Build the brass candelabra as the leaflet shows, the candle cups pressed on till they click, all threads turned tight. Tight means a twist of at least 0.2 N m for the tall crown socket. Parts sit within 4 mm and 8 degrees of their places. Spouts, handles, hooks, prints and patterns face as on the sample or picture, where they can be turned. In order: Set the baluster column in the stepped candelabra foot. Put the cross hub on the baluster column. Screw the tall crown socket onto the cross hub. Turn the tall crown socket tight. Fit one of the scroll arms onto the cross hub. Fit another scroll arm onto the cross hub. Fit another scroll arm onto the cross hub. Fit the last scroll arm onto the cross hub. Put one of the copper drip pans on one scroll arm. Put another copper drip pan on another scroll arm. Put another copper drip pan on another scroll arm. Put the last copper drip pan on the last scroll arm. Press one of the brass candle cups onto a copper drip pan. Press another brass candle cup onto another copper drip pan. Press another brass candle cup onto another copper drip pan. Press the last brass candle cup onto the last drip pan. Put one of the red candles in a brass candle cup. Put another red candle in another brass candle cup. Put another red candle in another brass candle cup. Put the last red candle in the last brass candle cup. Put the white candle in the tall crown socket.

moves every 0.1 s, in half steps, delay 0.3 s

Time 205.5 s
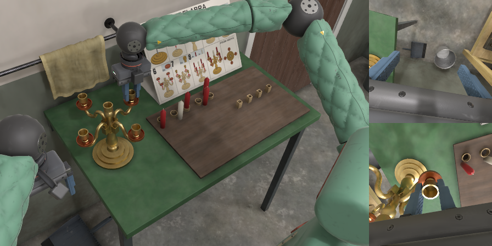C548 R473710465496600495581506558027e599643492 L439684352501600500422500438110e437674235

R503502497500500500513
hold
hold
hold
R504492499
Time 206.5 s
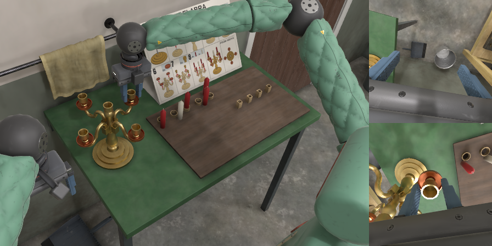C548 R473708465496600496581506558040e599642491 L440683352500600500422500438110e437674234

R568488522501500497500
R571524525501500497500e546508519
R563556521503500497500
R553576517
R545582513503500497500
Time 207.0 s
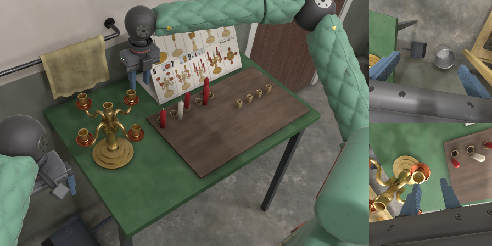C548 R481697467497600497581504558037e608638492 L440683351500600500422500438110e437674234

R543580512
R538576511501500497500
R529564509502500499500
R514544503e492518507
R507524502
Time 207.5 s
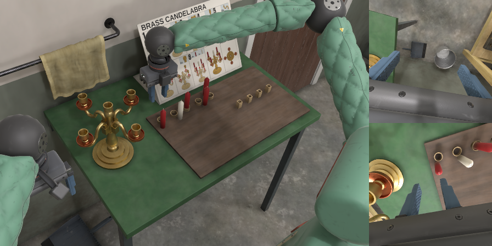C548 R495717472499600499581501558037e619644498 L440683351500600500422500438110e437674234

hold
hold
hold
R503512501
R503526501
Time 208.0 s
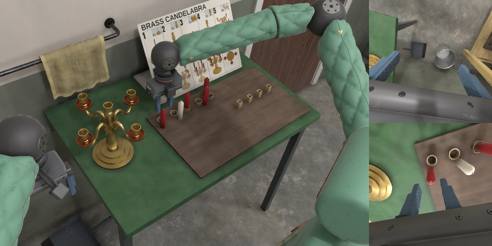C548 R498728473500600500581500558037e620648500 L440683351500600500422500438110e437674234

R503534501
R502536499
R504536499
R504530499
R502516499
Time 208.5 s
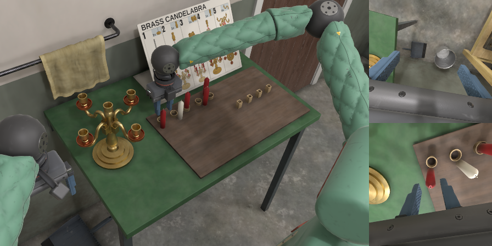C548 R498733474500600500581500558037e620650501 L440683352500600500422500438110e437674234

R502504499
R502496499500500500500
R504496499500500500472
hold
hold
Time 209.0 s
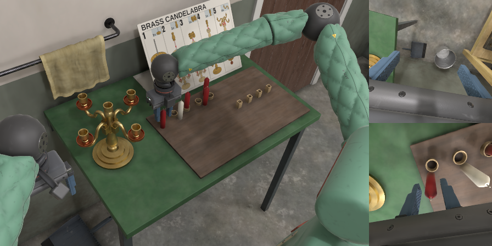C548 R498740474500600500581500558037e618653502 L440683352500600500422500438110e437674234

hold
hold
hold
hold
hold
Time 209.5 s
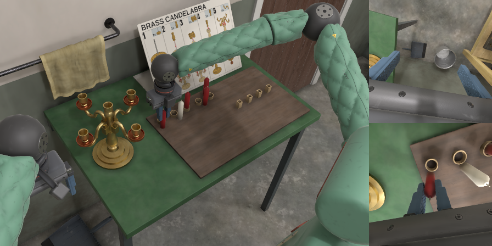C548 R499739473500600500581500558018e618653502 L440683352500600500422500438110e437674234

R502474499
R499446498
R495420493e490468485
R487408483e481460477
R475400473502500499500
R466406466
R463406464
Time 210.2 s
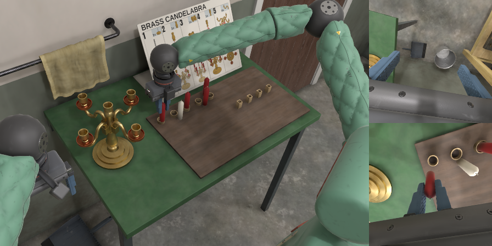C548 R497727473500600500581500558018e619649501 L440683352500600500422500438110e437674234

R465408462
R461406459500500500500
R458412456e440464460
R451422448502500499500e432466455
R442432440e423472452
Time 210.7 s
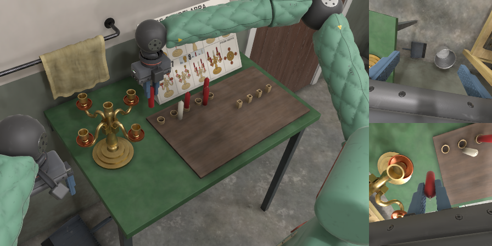C548 R489704464500600501582499558018e612637493 L440683352500600500422500438110e437674234

R439442437e420480451
R436446436
R435462433500500500500
R429478430
R426494427
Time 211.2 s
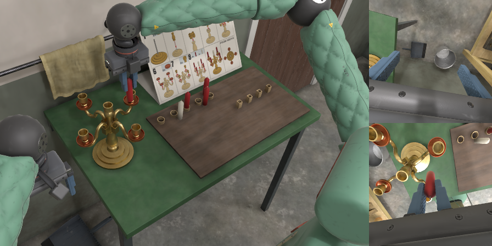C548 R472683448501600501581498558018e596627481 L440683351500600500422500438110e437674234

R428506426
R433516429502500499500
R441524439e420520444
R458532456
R479534478
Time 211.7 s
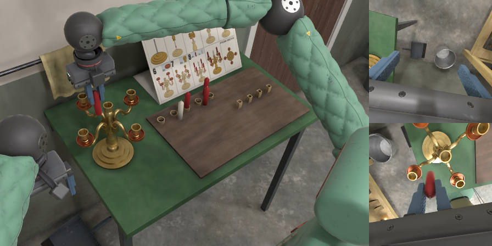C548 R454681430502600501581498558018e575626466 L440683351500600500422500438110e437673235

R495520493
R504504499
hold
hold
R501498497
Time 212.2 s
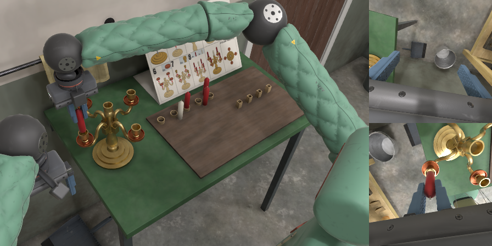C548 R444689421502600502581497558018e564630459 L440683352500600500422500438110e437673235

R502498499
R503500501
R503502501
R503506501
R502508499
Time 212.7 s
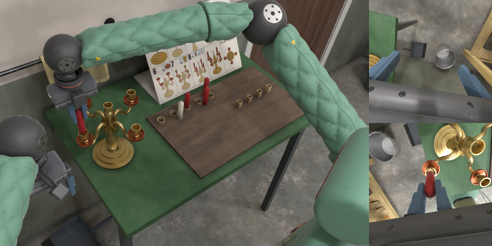C548 R444689420502600502581497558018e564630459 L440683351500600500422500438110e437673235

R504510499
R504508499
R503508501501500502500
R503510503
R503514503
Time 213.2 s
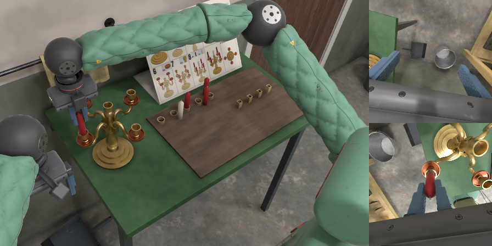C548 R443691420502600502581497558018e563631460 L440683351500600500422500438110e437673235

R503518503
R503520503
R503524503
R503526503
R503528503503500497500
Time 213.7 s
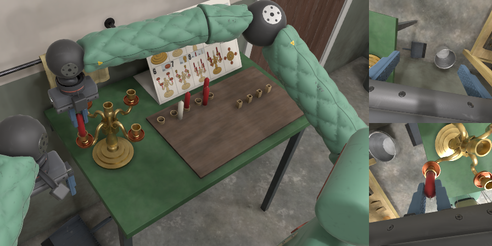C548 R443692420501600502581498558018e563631460 L440683351500600500422500438110e437673235

R503532503
R503498501500500500500
R506496504500500500500
hold
hold
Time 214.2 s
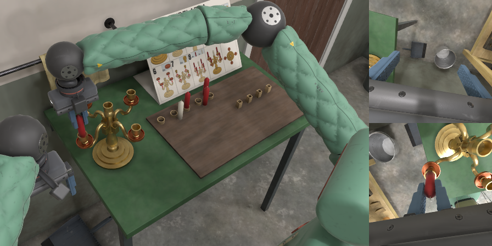C548 R443694420501600502582498558018e563632460 L440683351500600500422500438110e437673235

hold
hold
R504502500502500499500
R505506502
R505510502504500499500
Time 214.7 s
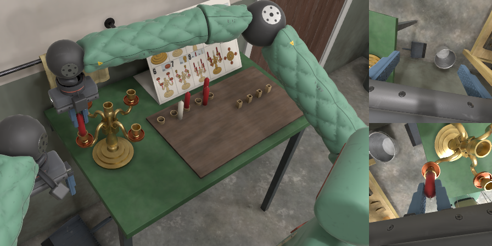C548 R443693421501600502582498558018e563632461 L440683351500600500422500438110e437673235

R505514502
R505518502
R506522504501500497500 L503498501
R506526504
R504530505
R504532505503500497500
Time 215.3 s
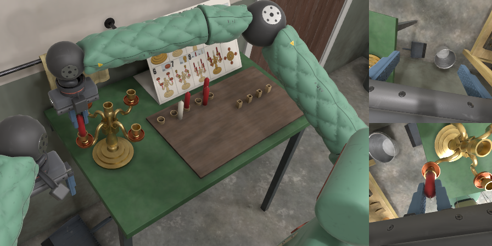C548 R443693420501600503581498558018e563632460 L440683351500600500422500438110e437673235

R506536504
R506540504505500496500
R504540505
R504542505
R506542504
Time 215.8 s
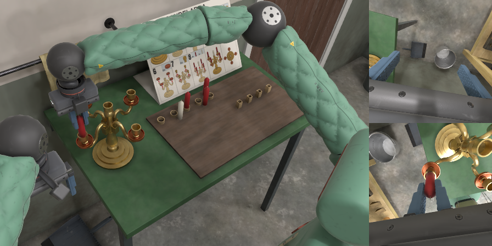C548 R443695420501600502582498558018e563632461 L440683351500600500422500438110e437673235

R506542504503500497500
R503498501500500500500
hold
hold
hold
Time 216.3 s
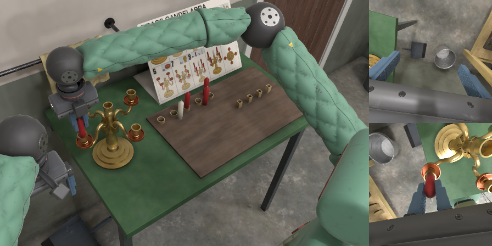C548 R443696420502600504581496558018e562633460 L440683351500600500422500438110e437673235

L505496496
hold
R504502499501500502510
R503502497501500502505
R502500499500500500504
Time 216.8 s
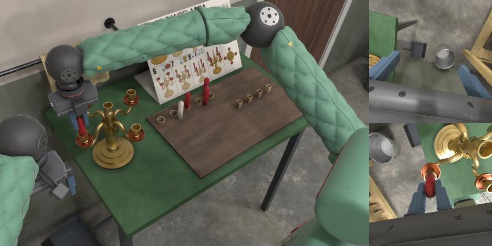C548 R443696421502600503581496558018e562633460 L440683352500600500422500438110e437673235

R502494499
hold
R504496499
R504492500
R504470500
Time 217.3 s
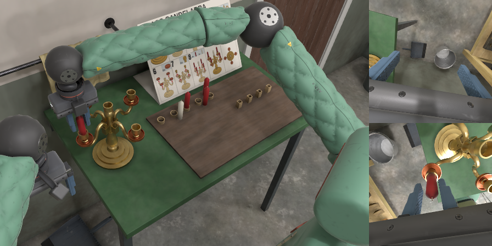C548 R443696420502600503581496558031e562633460 L440684351500600500422500438110e437673235

R504446500
R510426503
R517426513
R537450536499500503500
R556486554498500501507
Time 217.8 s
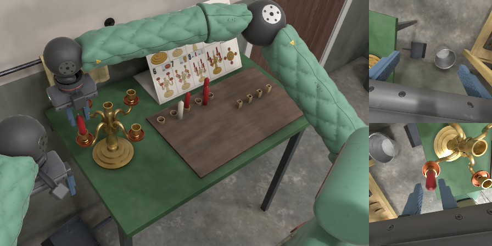C548 R443689420502600503581496558031e563630459 L440684351500600500422500438110e437673235

R568512569
R571528570
R573534571e559516555
R575534570498500501500e562516554
R574534568
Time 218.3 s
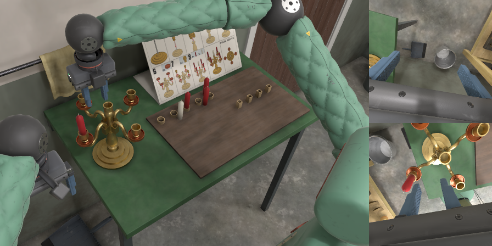C548 R456683433501600503581497558038e575627467 L440683352500600500422500438110e437673235

R575536570
R574536573500500500500
R576536574
R573536571
R576540572498500501500
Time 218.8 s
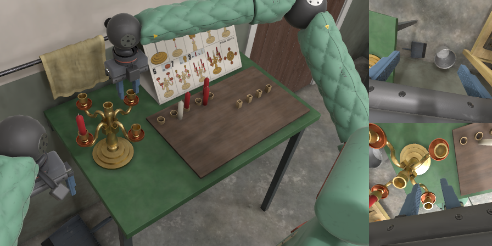C548 R473692450501600502581498558038e595631483 L440683351500600500422500438110e437674234

R572540569e564532536
R573542571e566532533
R572544569e565534531
R572546569e564536530
R570544568498500501500
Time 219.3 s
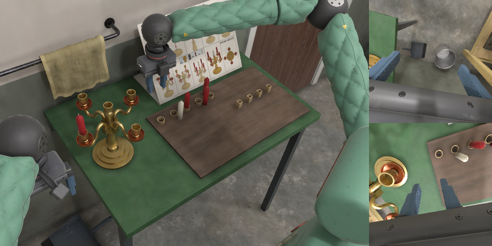C548 R494704472500600501581499558038e617638495 L440684351500600500422500438110e437674234

R571544570
R566548563
R559552555
R539550537e524530513
R520540518
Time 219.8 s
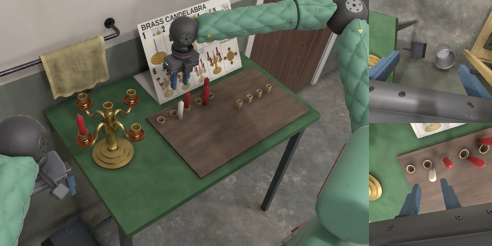C548 R511716489500600500581500558038e637647502 L440684351500600500422500438110e437674234

R508522505
hold
L504496500
hold
R504500499
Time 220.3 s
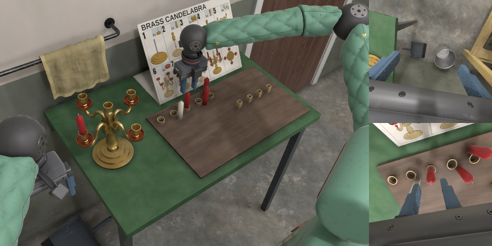C548 R520728498500600500581500558038e645654505 L439684351500600500422500438110e437674234

R504514499
R502528499
R502536499
R502536499
R504534500
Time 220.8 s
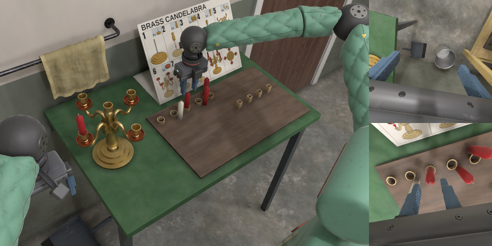C548 R520730498500600500581500558038e645654506 L440684351500600500422500438110e437674234

R504530500
R502516499
R502502499
hold
R504498499501502502471
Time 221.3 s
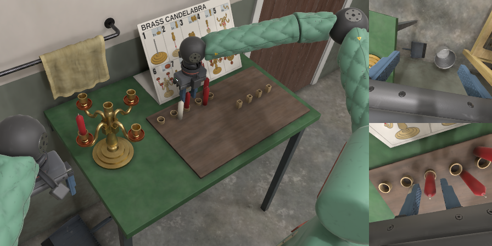C548 R520739498500600500581500558038e644659507 L440684352500600500422500438110e437674234

hold
R503498501500500500500
hold
hold
hold
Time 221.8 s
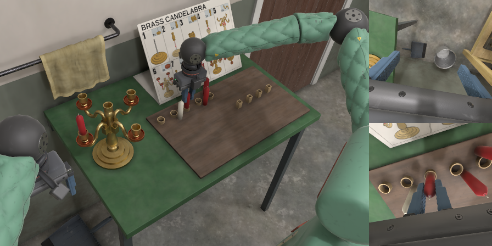C548 R520739498499600500582501557019e645659507 L440684351500600500422500438110e437674234

R502472499e490486495
R499442498
R488414492
R473404484
R452402475
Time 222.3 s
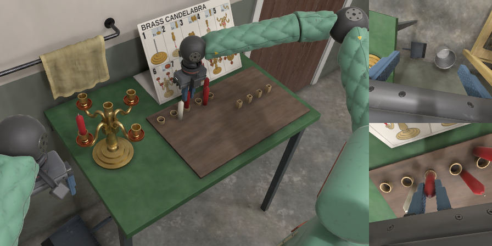C548 R520736498500600500582500558018e644658507 L440684352500600500422500438110e437674234

R437414468e426460478
R425424464499500498500e412462475
R420432461e406470475
R416436458e405476473
R416434457e403478470
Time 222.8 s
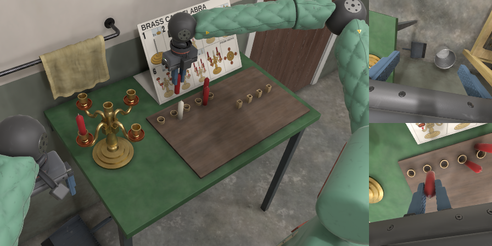C548 R510715493500600500582500558018e636647502 L440684351500600500422500438110e437674234

R419438460e404480465
R419436460498500501500e403482461
R416440458
R415446459
R409458455
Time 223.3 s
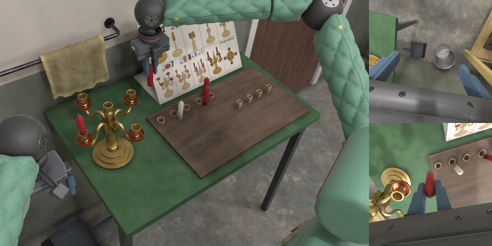C548 R484696481501600499582500558018e613638494 L440684352500600500422500438110e437674234

R408472453500500500500
R404482452
R401486451500500500500
R406492454e387518431
R413500455
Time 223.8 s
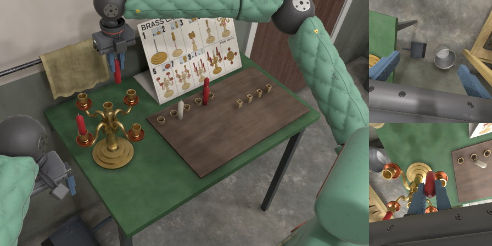C548 R459685469502600498582500558018e588635482 L440684351500600500422500438110e437674234

R439516467
R466528483
R488520496
hold
hold
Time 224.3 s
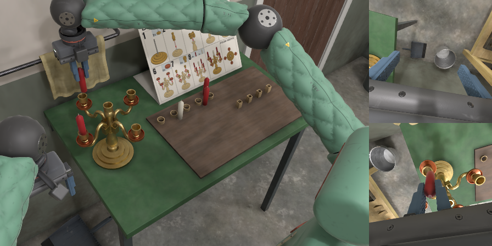C548 R437687458502600499582499558018e564638467 L439684351500600500422500438110e437673235

hold
hold
hold
R504500500
R506504500
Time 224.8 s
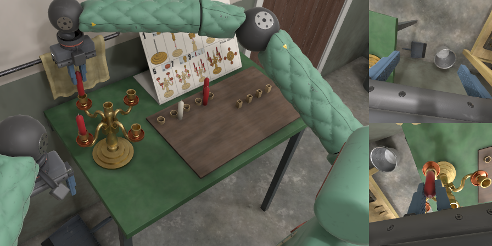C548 R436689458502600499582500558018e563640466 L440684351500600500422500438110e437673234

R506508498
R504508499
R504508499
R504508499
R504508499
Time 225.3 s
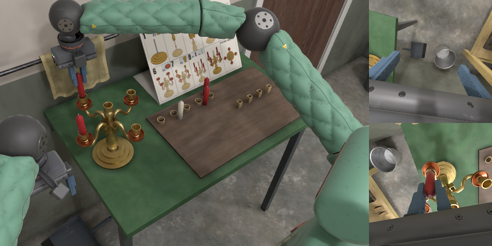C548 R436690457502600499582500558018e563640467 L440684352500600500422500438110e437673234

R504510499
R504514499
R506518498
R506520498
R504522499499500496500
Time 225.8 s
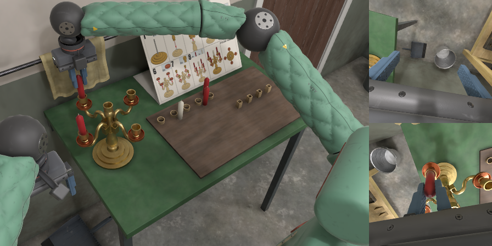C548 R436692458501600499582500558018e563641468 L440683351500600500422500438110e437673234

R504526499
R503528497
R503530497497500497500
R504534499
R504534499496498495500
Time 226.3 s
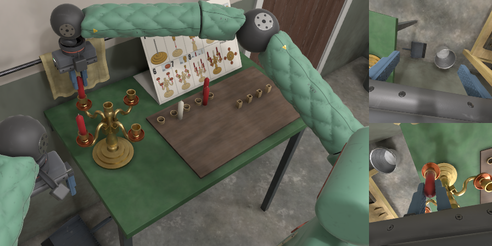C548 R436694458501600499582500557018e563642468 L440684351500600500422500438110e437673235

R504534499
R503534497
R503534497
R503538497
R504542499499500496500
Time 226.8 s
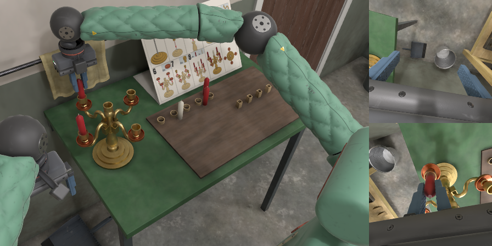C548 R436696458502600498582500558018e562644468 L440684351500600500422500438110e437673235

R503498501500500500500
hold
R503502501
hold
hold
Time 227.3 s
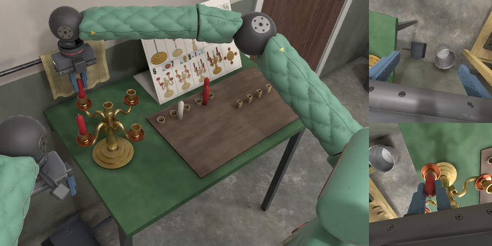C548 R436696458503600497581499558018e561644468 L440684351500600500422500438110e437673235

hold
hold
R503502501501500502510
R502500499501500502513
hold
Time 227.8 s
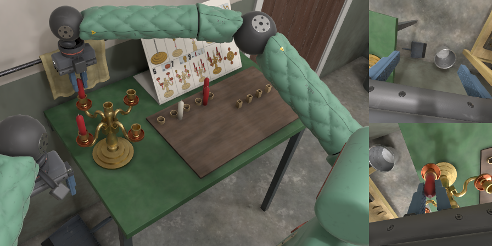C548 R436696458503600497581499558018e562644468 L440683351500600500422500438110e437673235

R502492499
R504470500
R506446500
R511426502
R522422507
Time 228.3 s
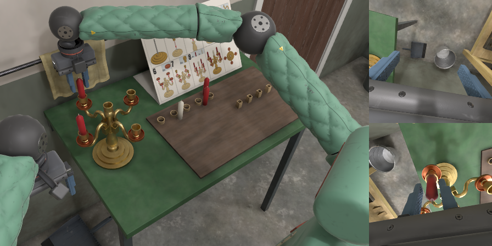C548 R435695458503600497581499558031e562644468 L440684352500600500422500438110e437673234

R546450521
R572484533501500502506
R590516541
R595530544e575504558
R595538544500500500500
